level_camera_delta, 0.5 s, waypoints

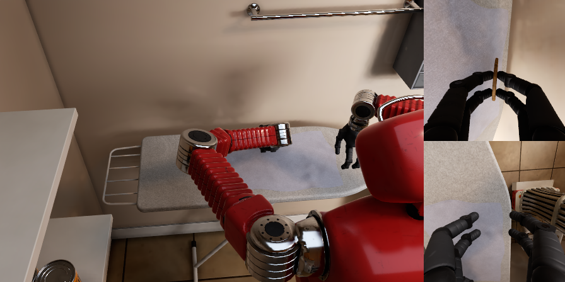R 457 943 895, -1 100 0, 5 0 -100, 54, tips 18 -35 147, 18 35 147, -18 35 147, -18 -35 147. L 191 971 1022, -6 73 68, -6 -69 73, 3, tips 18 11 145, 18 -8 144, -18 -9 145, -18 10 145. Camera 1944, -1 69 72, 100 1 0

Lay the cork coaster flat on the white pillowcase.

R500500500500500500501t500500500i500500500m500500500r500500500 L541507534501500500497t500498499i500502499m500503499r500496498
